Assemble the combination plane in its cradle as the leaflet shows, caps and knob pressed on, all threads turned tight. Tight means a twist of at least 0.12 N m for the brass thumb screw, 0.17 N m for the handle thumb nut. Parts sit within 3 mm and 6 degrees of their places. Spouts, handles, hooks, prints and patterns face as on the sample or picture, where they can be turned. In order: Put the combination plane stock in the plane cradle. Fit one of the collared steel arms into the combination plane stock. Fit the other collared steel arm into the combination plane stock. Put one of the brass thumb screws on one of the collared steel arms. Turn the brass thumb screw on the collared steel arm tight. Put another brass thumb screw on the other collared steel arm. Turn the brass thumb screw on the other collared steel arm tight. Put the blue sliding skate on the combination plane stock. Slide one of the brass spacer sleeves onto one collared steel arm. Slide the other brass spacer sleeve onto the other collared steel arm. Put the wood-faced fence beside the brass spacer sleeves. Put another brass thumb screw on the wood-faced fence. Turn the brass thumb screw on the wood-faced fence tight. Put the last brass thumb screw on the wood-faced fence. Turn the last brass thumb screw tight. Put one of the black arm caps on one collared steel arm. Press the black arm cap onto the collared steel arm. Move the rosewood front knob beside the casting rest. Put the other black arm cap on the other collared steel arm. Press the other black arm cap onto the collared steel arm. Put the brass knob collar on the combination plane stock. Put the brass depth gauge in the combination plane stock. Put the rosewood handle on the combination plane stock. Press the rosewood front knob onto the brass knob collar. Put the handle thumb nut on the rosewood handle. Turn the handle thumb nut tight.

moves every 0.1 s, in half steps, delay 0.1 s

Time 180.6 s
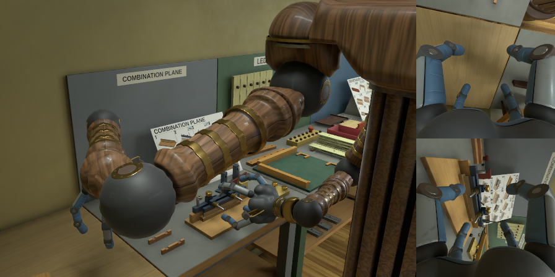C519 R526646534433525570543436564127t500427679i573500679m500573679r424500679e634638568 L438635469500600500599500514130t500574679i574500678m500426679r426500679e478561372

R533434551472506489500
R533450564472504489500
R534468576472506489500
R533484585474508488500
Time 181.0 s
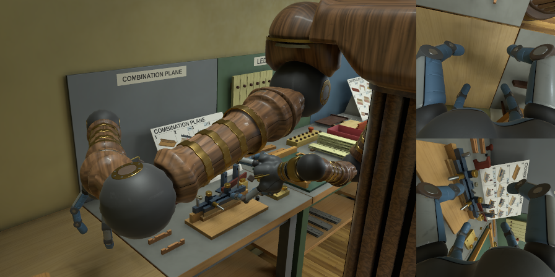C519 R532634544438543565540446574129t500426679i574500679m500574679r425500679e641636574 L438635468500600500599500514130t500574679i574500678m500426679r426500679e478561372

R530492588476506487500
R527494587475506489500e550484525
R527496587475508489500
R528498589476508487500
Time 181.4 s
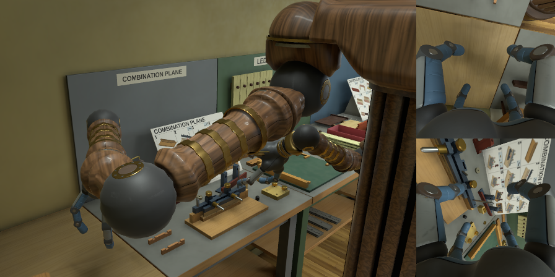C519 R539633564445561557539458582129t500426679i575500679m500574679r425500679e653633581 L438635469500600500599500514130t500574679i574500678m500426679r426500679e478561372

R527496590476508487500
R522496591476508487500e512502495
R517498591476510487500e493500501
R511498590474510485500e475496511
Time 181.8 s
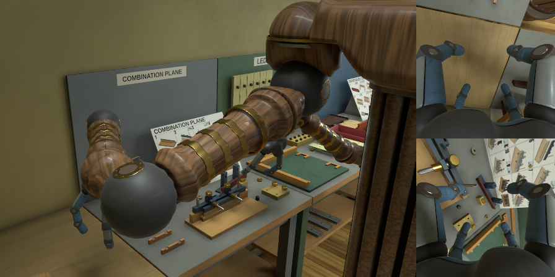C519 R545633586457578545541472587129t500426679i575500679m500574679r425500679e660633580 L438635468500600500599500514130t500574679i574500678m500426679r426500679e478561372

R501498591476510484500e461486528
R492498593476510484500e455472546
R479498589477510485500e447458561
R466498584477512485500e441448569
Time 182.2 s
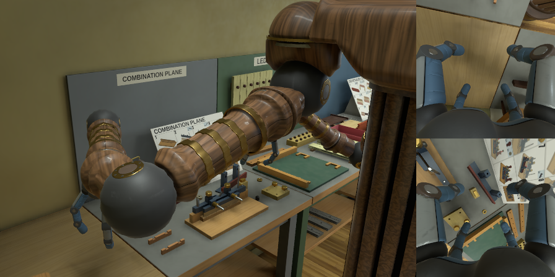C519 R544633606471590531544484588129t500426679i575500679m500574679r425500679e652629586 L438635469500600500599500514130t500574679i574500678m500426679r426500679e478561372

R456504574479512484500e442430580
R451512563479510484500e448416584
R453528540479510484500e453422571
R457546521479512484500e456432553
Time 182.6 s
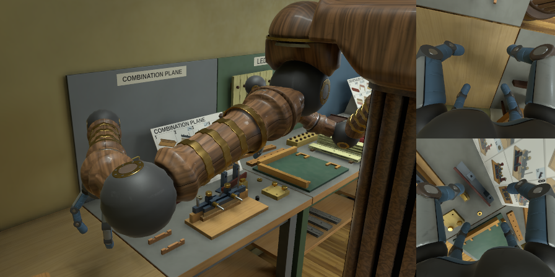C519 R534636621485598516550494586129t500426679i575500679m500574679r425500679e640614603 L438635469500600500599500514130t500574679i574500678m500426679r426500679e478561372

R464560501481510484500e459444538
R474562488484508487500e465456527
R484552485488506492500e476468518
R492534491493504495500e484482509
